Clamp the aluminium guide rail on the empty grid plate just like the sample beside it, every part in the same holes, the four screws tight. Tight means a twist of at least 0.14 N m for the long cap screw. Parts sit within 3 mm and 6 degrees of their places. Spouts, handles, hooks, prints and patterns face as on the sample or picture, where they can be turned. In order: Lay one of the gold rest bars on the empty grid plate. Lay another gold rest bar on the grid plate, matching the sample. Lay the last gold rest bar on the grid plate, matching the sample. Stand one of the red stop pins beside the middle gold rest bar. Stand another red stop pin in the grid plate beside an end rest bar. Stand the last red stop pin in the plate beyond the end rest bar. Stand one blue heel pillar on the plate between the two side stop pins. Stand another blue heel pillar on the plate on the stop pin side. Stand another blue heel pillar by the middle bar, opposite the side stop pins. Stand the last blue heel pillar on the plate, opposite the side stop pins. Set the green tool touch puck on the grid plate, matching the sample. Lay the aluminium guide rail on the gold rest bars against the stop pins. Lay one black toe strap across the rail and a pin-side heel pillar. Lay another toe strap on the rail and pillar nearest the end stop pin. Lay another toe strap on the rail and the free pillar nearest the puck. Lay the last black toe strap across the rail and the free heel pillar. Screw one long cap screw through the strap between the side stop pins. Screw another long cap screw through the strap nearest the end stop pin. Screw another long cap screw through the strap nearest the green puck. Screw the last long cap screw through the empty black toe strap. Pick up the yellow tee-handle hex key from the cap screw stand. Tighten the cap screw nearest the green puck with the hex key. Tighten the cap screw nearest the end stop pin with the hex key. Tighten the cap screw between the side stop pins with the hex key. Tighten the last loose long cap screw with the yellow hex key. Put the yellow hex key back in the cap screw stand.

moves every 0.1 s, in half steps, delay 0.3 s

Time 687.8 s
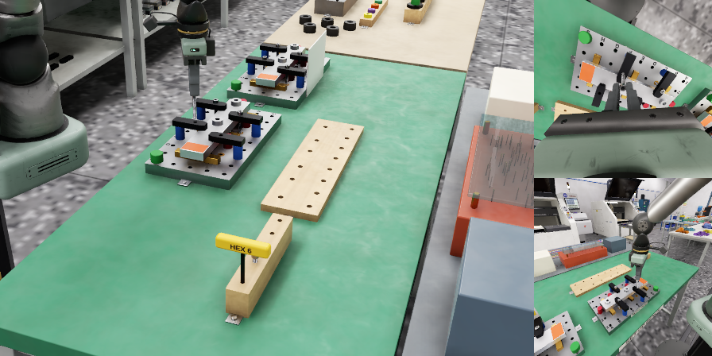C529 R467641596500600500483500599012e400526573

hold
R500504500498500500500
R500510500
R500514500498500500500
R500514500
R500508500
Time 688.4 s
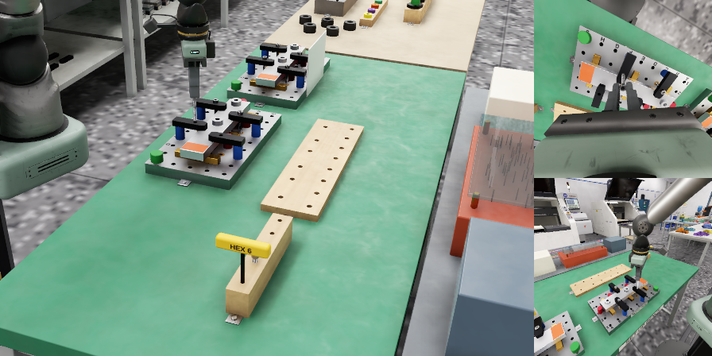C529 R467642596500600499483501599012e401527572

hold
hold
R500512500
R500526500
R500532500
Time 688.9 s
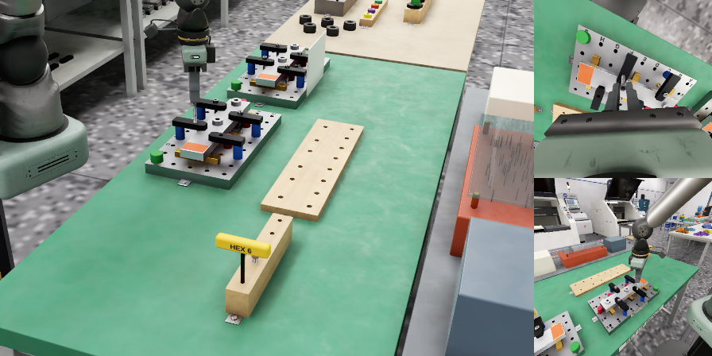C529 R467644596500600499483501599012e403527571

R500532500
R500530500
R500526500
R500524500
R500520500
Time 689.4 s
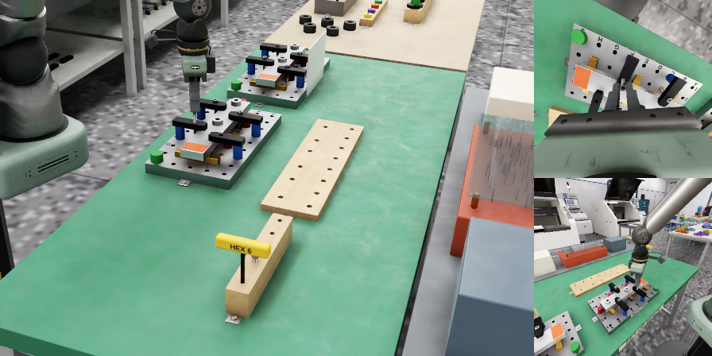C529 R467652596500600499483501599012e409530568

R500510500
hold
hold
R498502500502550500500
R498502500502598500500
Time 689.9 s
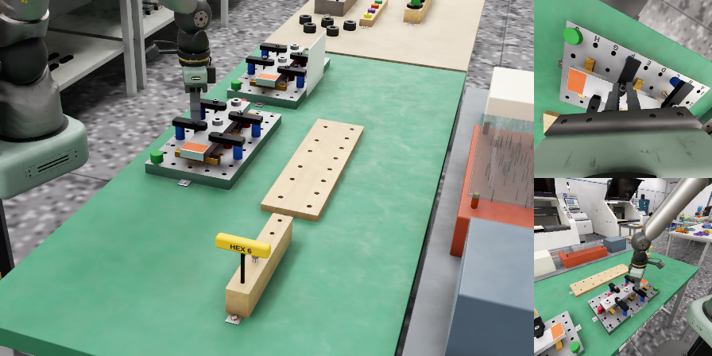C529 R467656596500600499483501599012e413531567

R498500500502614500500
R498500500502616500500
R498500500500618500500
R498500500500618500500
R498500500500616500500
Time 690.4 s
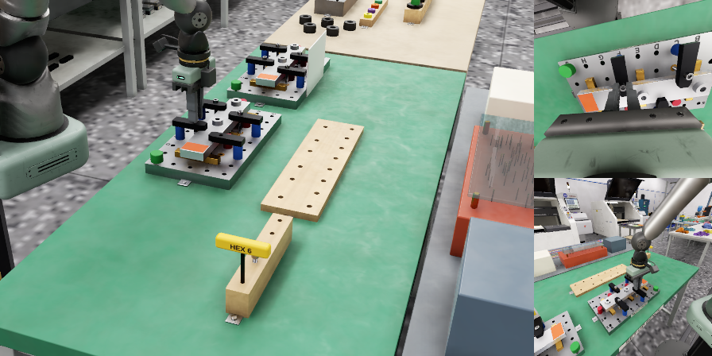C529 R467656596500600500559500580012e411530574

R498500500500614500500
R500500500500616500500
R500500500500616500500
R500500500500614500500e499498512
R500500500500614500500
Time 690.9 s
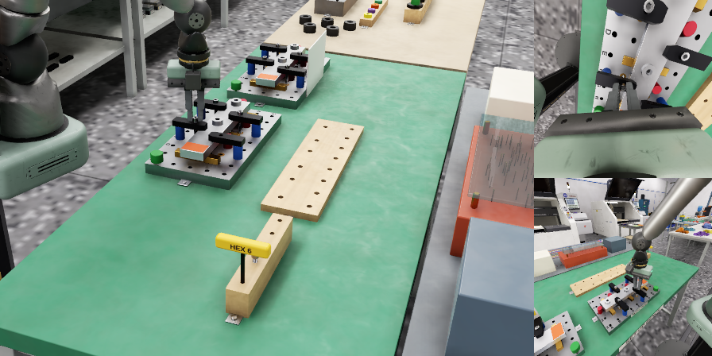C529 R467656596500600500598500482012e410529581

R500500500500616500500
R500500500500616500500
R500500500500614500500
R500500500500614500500
R500500500500614500500
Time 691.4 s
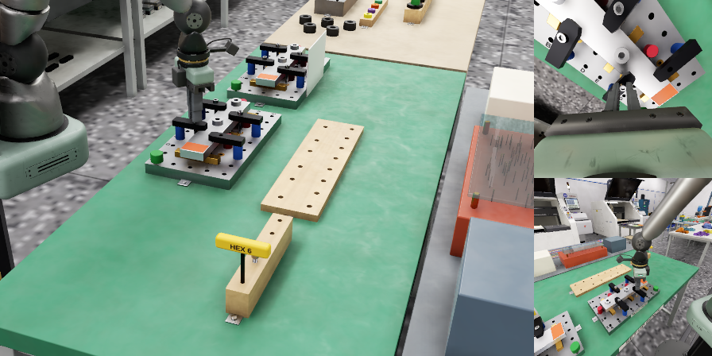C529 R467656596500600500528500404012e410528585

R500500498500616500500
R500500498500616500500
R500500498500616500500
R500500498500614500500e499500508
R500500498500614500500
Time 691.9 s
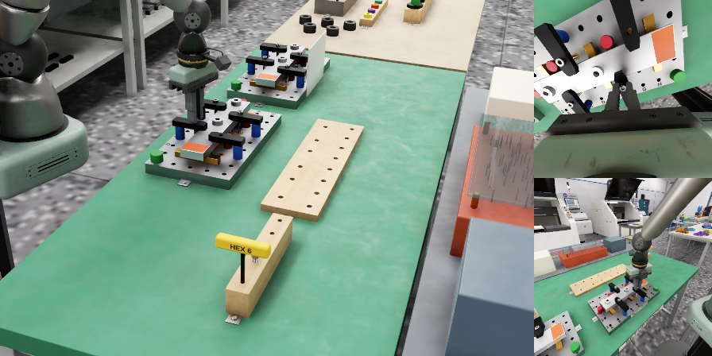C529 R467656596500600500426500432012e409528590

R500500498500616500500
R500500498500616500500
R500500498500614500500
R498500498500614500500
R498500498500616500500
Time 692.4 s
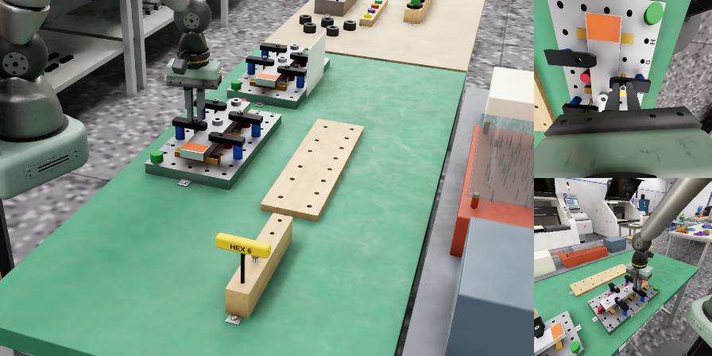C529 R467656596500600500406500535012e409528593

R498500498500608500514
R498500498500566500500
R498500500500522500500
hold
R500500500500492500500
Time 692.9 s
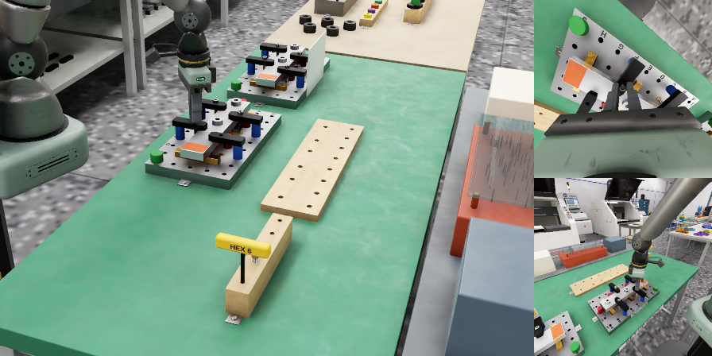C529 R467656596500600500474500597026e408528598

R500500500500452500500e504500486
R502500500500412500500
R502500498500394500500
R500500500500390500500
R500500500500390500500
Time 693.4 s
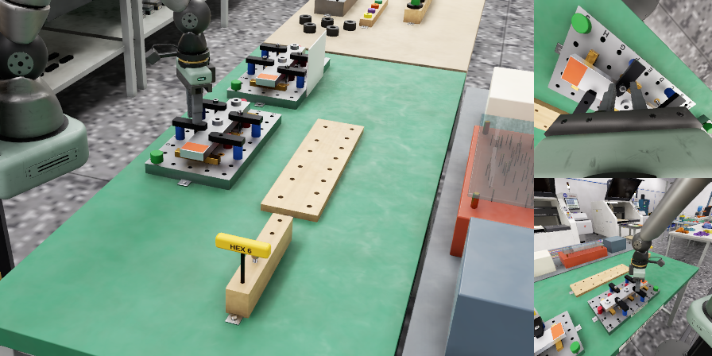C529 R467656596500600500444500583026e409528595

R500500502500390500500
R500500502500390500500
R500500500500390500500
R500500498500390500500
R500500500500390500500
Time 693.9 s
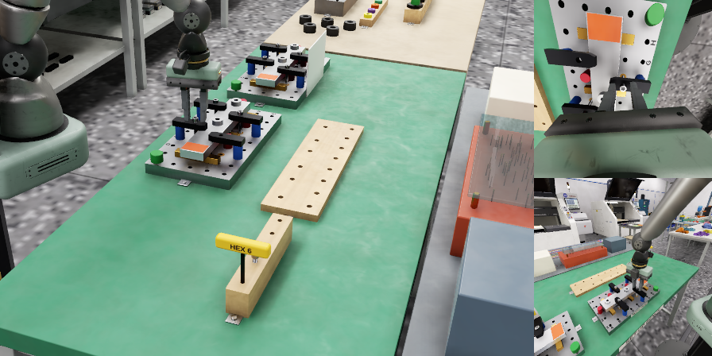C529 R467656596500600500400500491026e409528592

R500500500500390500500e502500480
R500500500500392500500
R500500500500392500500
R500500500500390500500
R500500500500390500500
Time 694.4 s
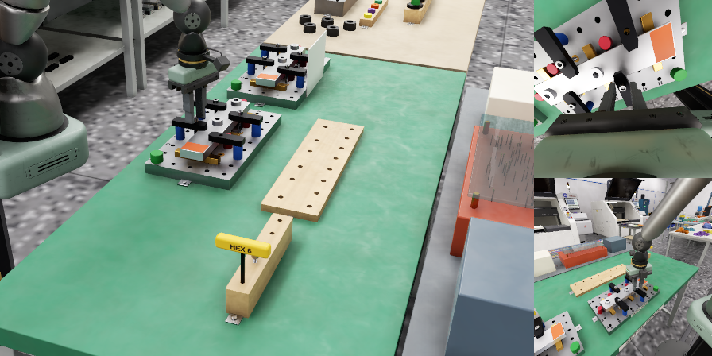C529 R467656596501600500458501409026e409528587

R500500500498390500500
R500500500498390500500
R500500500500390500500
R500500500500390500500e503502476
R500500500500390500500
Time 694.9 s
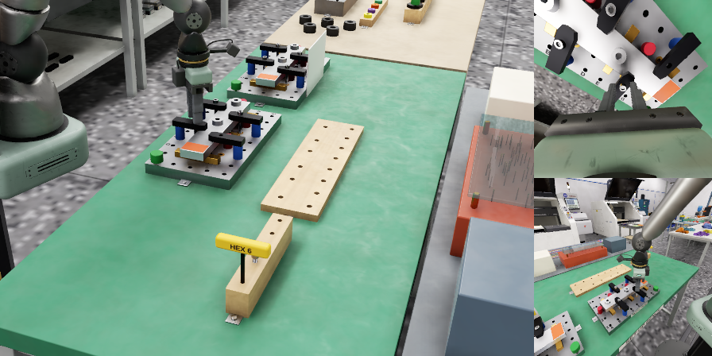C529 R467656596500600500559500419026e410528584

R500500500500390500500
R500500500500390500500
R498500500500392500500
R500500500500392500500
R500500500500390500500
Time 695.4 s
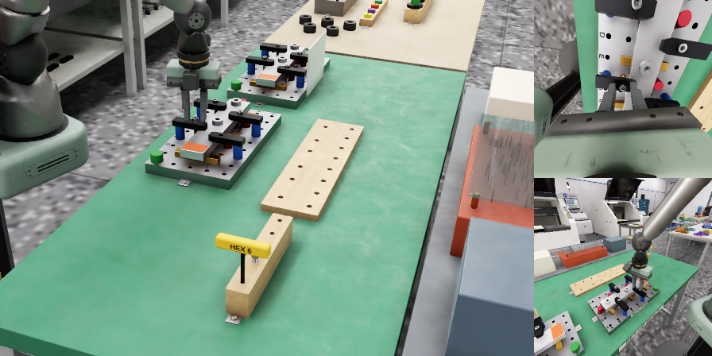C529 R467656596500600500599500512026e411529578

R500500500500398500475
R500500500500438500500
R500500500500480500500
hold
R500500498500500500500
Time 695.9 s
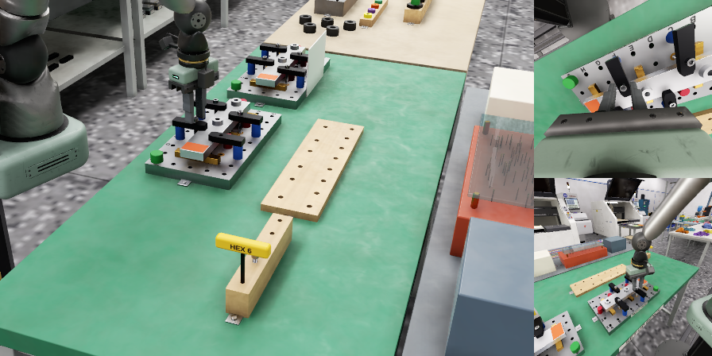C529 R467656596500600500553500585012e412530573

hold
hold
R500500498500548500500
R500500498500594500500
R500500498498610500500
R500500498498612500500e498498518
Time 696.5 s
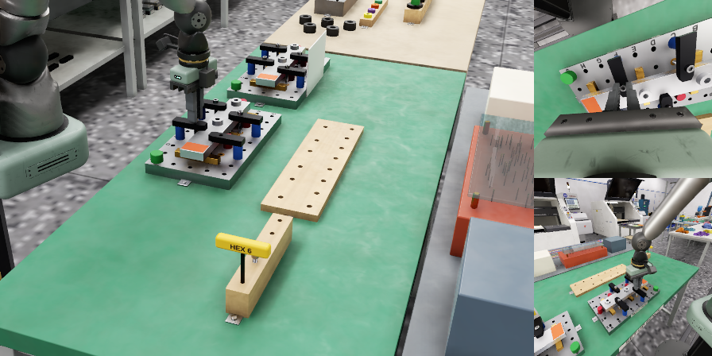C529 R467656596500600500556500583011e411530574

R500500498500612500500
R500500498500610500500
R500500498500610500500
R500500498500610500500
R498500498500610502500
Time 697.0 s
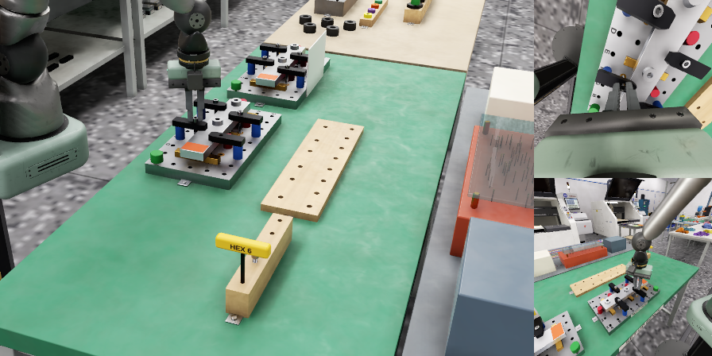C529 R467656596500600501600500494011e410529580

R498500498500610502500
R498500498500610500500
R498500498500610500500
R498500500500610502500
R498500500500610502500
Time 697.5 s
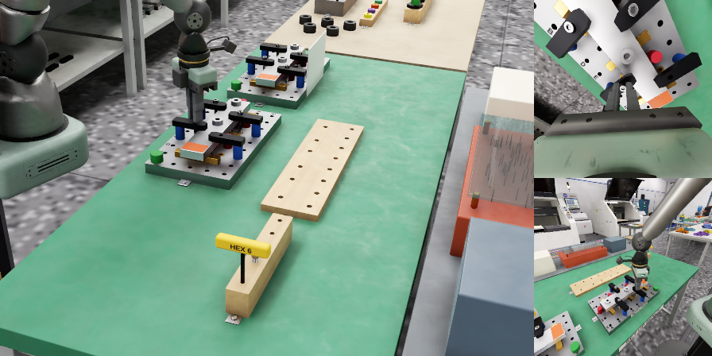C529 R467656596500600500544500410011e410528585

R498500500500610500500
R498500500500610500500e499500508
R498500500500610502500
R498500500500610500500
R498500500500610500500
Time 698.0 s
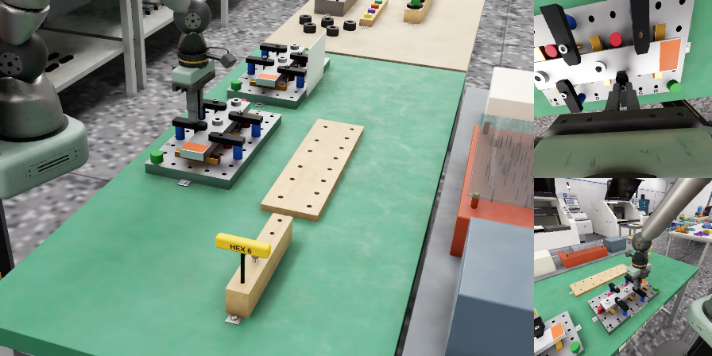C529 R467656596501600500443500418011e409528589

R500500500500610500500
R500500500500610500500
R500500500500610500500
R500500500500610500500
R500500500500610500500
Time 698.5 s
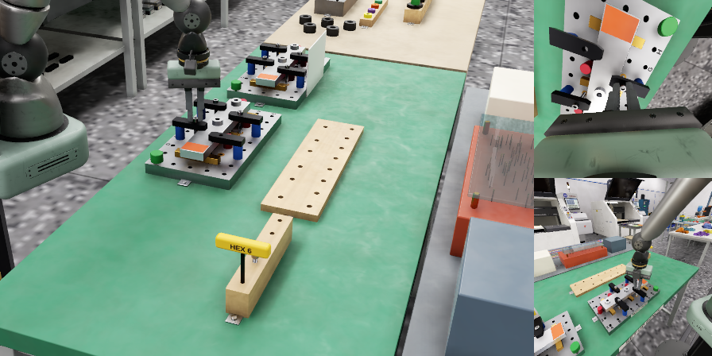C529 R467656596500600500400500509011e409528593

R500500500500610500500e499502508
R500500500500602500515
R500500500500564500500
hold
R500502498
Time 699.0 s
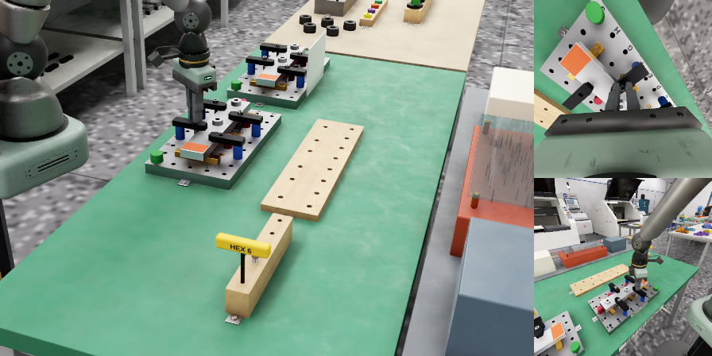C529 R467656596500600500458500591011e409528597

R500500500500492500500
R500500500500452500500
R500500500500412500500
R500500500500394500500
R500500500500390500500
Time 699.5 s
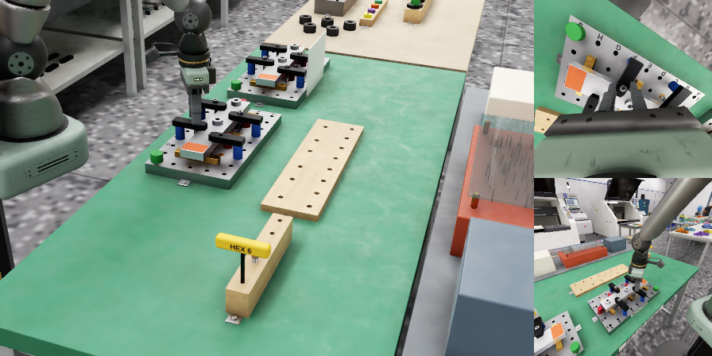C529 R467656596500600500469500595026e409528596

R500500500500390500500
R500500500502392500500
R500500500502392500500
R500500500500390500500
R500500500500390500500
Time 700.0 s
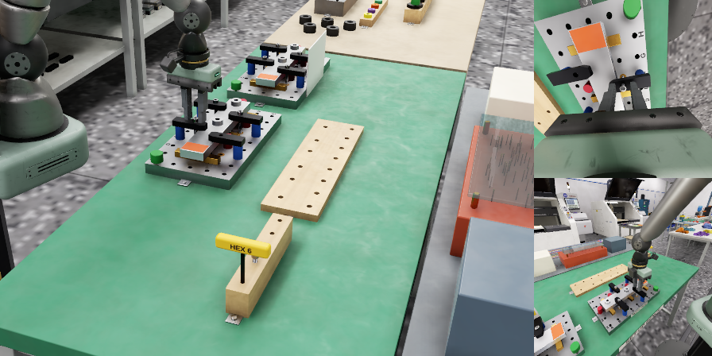C529 R467656596500600500403500523026e409528593

R500500500500390500500
R500500500500390500500e502500480
R500500500500392500500
R500500498500392500500
R500500500500390500500
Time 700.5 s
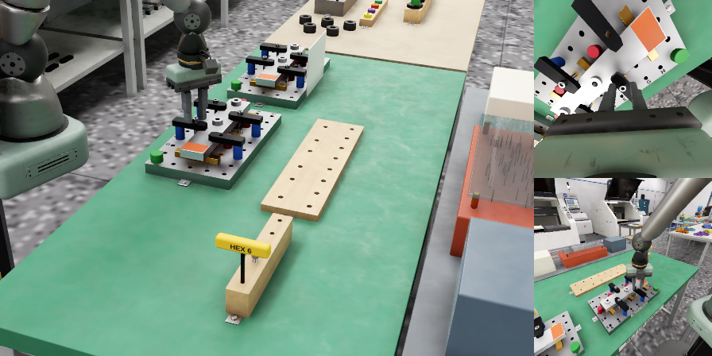C529 R467656596500600500432500427026e409528589

R500500500500392500500
R500500500500392500500
R500500500500390500500
R500500500500390500500
R500500500500392500500e503502478
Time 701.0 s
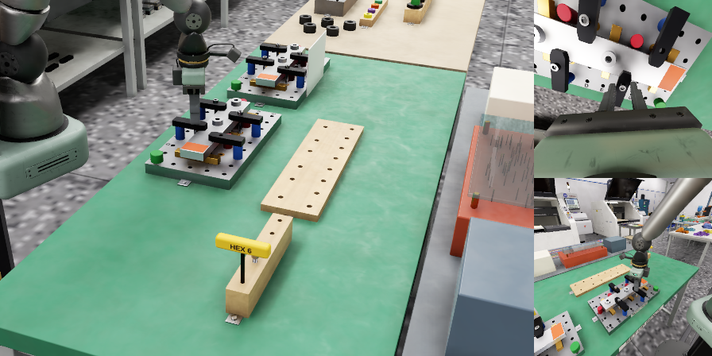C529 R467656596500600500529500404026e410528585

R500500500500392500500
R500500500500390500500
R500500502500390500500
R500500500500392500500
R500500498500392500500
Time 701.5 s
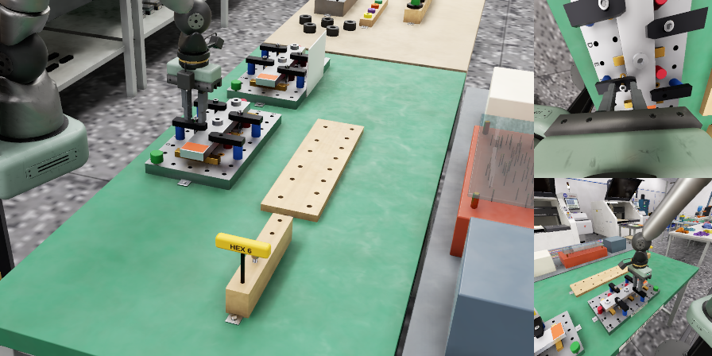C529 R467656596500600500597500478026e411529580

R500500500500390500500e503504472
R500500500500398500475
R500500500500438500500
R498500500500480500500
R498502500
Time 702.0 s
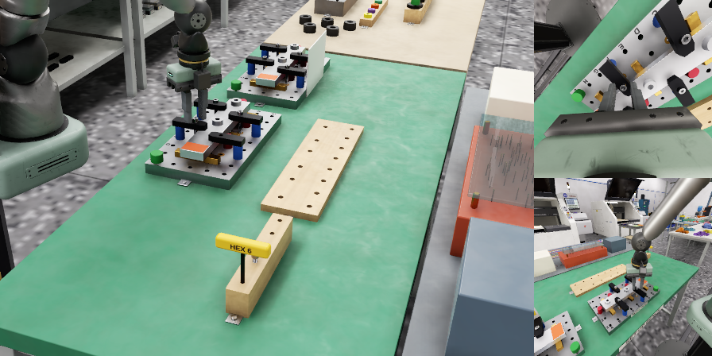C529 R467656596500600500568501573025e412530573

hold
hold
R498502500500548500500
R498502500500594500500
R498502500500610500500
R498502500500612500500
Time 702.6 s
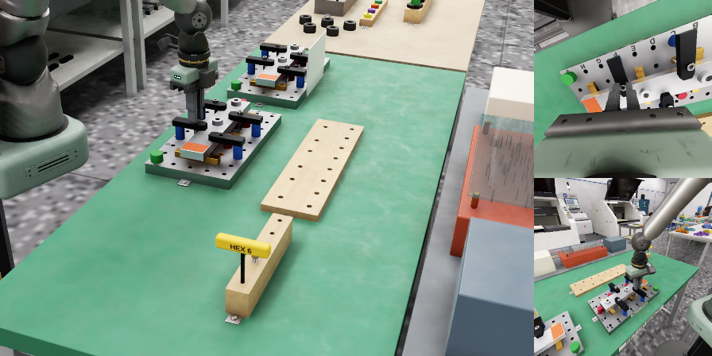C529 R467656596500600500558500582010e412530574

R498502500500610500500
R500502500500610500500
R500502500500612500500
R500502500500610500500
R500502500500610500500
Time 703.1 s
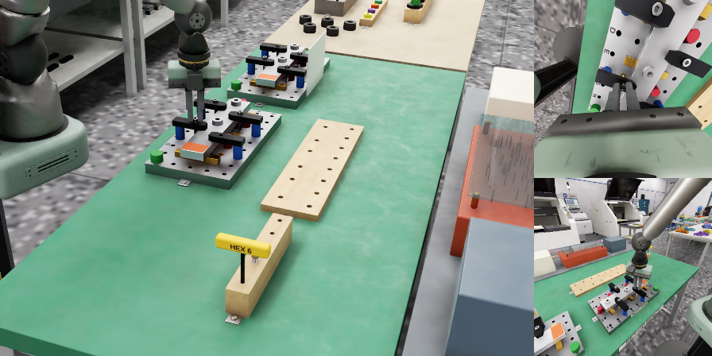C529 R467656596500600500600500493010e411529580

R500502500500610500500e499500510
R500502500500610500500
R500502500500610500500
R500502500500610500500
R500502500500610500500
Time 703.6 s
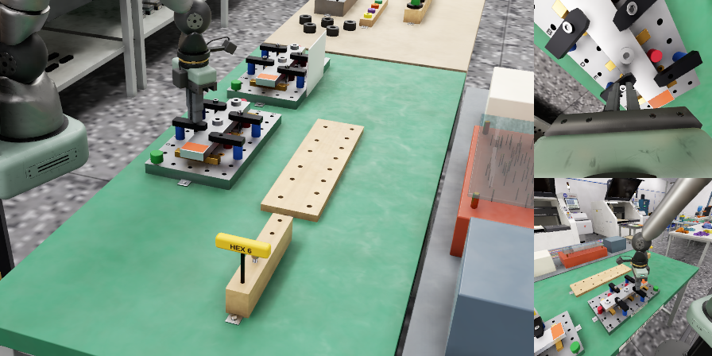C529 R467656596500600500543500410010e410528585

R500502498500610500500
R500502498500610500500
R500502498500610500500
R500502498500610500500
R500502498500612500500
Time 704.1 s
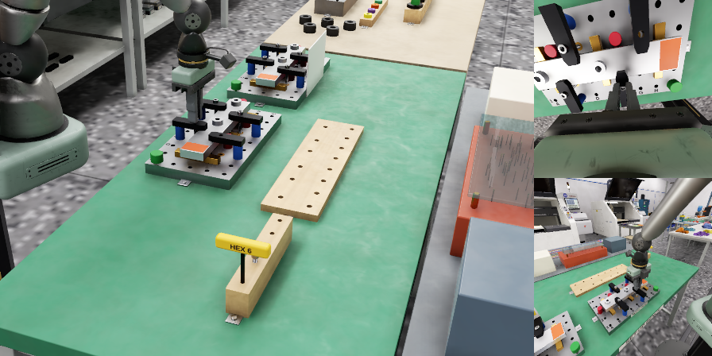C529 R467656596500600500443500418010e409528589

R500502498500612500500e503500508
R500502498500610500500
R500502498500610500500
R498502498500610500500
R498502498500610500500
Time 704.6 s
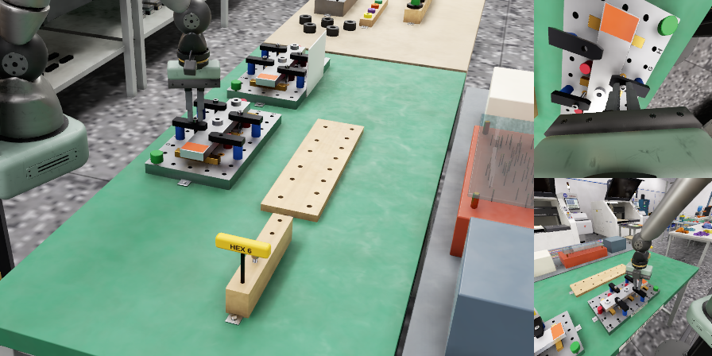C529 R467656596500600500400500510010e409528593

R498502498500610500500
R498502498500602500515
R498502498500562500500
R500500500500520500500
hold
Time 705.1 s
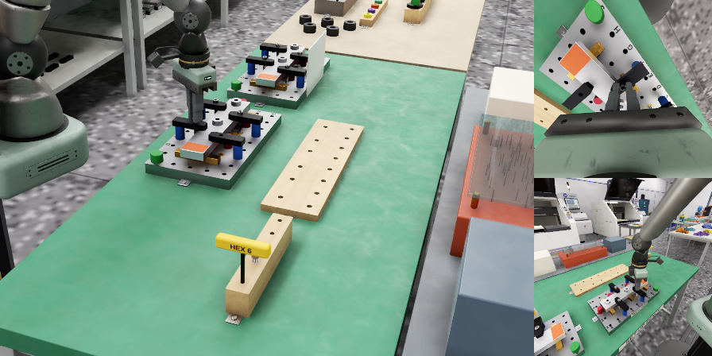C529 R467657596500600500458500591016e409528597

R500500500500492500500
R500500500500454500500
R500500500500412500500
R502500500500396500500
R502500500500392500500
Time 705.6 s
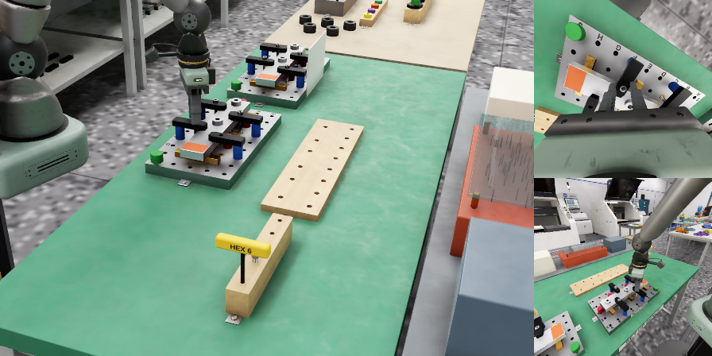C529 R467657596500600500468500595025e409528597

R500500500500392500500e501500478
R500500500500392500500
R500498500500392500500
R500500500500392500500
R500500500500392502500
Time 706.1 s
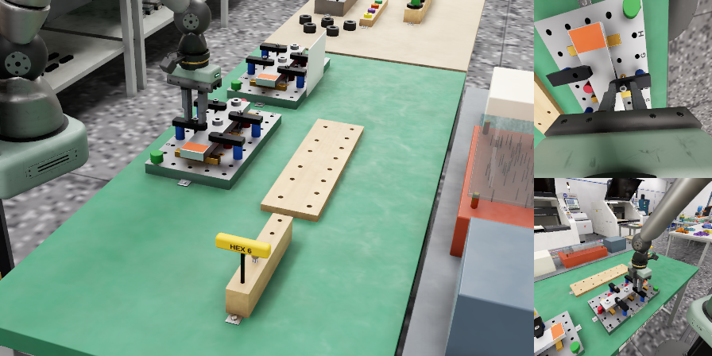C529 R467657596500600500403500524025e409528593

R500500500500392502500
R500500500500392500500
R500500500500390500500
R500500500500392500500
R500500500500392500500e503500478
